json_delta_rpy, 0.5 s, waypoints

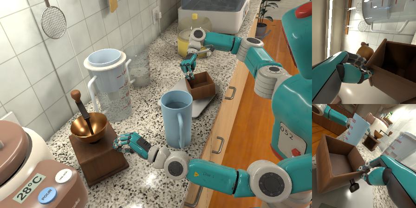R 212 -377 927, 7 44 -90, 88 39 26, 0, tips 0 30 79, 15 28 81, 4 37 84, -7 28 37, -14 28 33. L 546 -137 946, 83 -43 -36, -9 53 -84, 9, tips 10 -22 82, 14 -44 83, 2 -39 83, -8 -36 81, -19 -37 72. Camera 560 312 1407, -22 -76 -61, -94 34 -9

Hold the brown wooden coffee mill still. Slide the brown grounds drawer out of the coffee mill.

{"right": {"position": {"x": -6.2, "y": -1.7, "z": -17.7}, "rotation": {"roll": 0.1, "pitch": 0.5, "yaw": 0.3}, "thumb": {"thumb_x": 12.0, "thumb_y": 20.9, "thumb_z": -10.8}, "index": {"index_x": -3.4, "index_y": -7.3, "index_z": -4.4}, "middle": {"middle_x": -1.6, "middle_y": -13.8, "middle_z": -8.6}, "ring": {"ring_x": 0.3, "ring_y": -0.4, "ring_z": 0.3}, "little": {"little_x": 0.3, "little_y": 0.0, "little_z": -0.1}}, "left": {"position": {"x": -0.3, "y": 0.2, "z": 0.0}, "rotation": {"roll": 0.1, "pitch": 0.1, "yaw": 0.0}, "grip": 0.00, "thumb": {"thumb_x": -0.7, "thumb_y": -7.3, "thumb_z": -2.2}, "index": {"index_x": 0.0, "index_y": 2.2, "index_z": -0.5}, "middle": {"middle_x": 0.8, "middle_y": 5.0, "middle_z": -2.4}, "ring": {"ring_x": 0.0, "ring_y": -0.1, "ring_z": 0.0}, "little": {"little_x": 0.1, "little_y": 0.0, "little_z": 0.0}}}
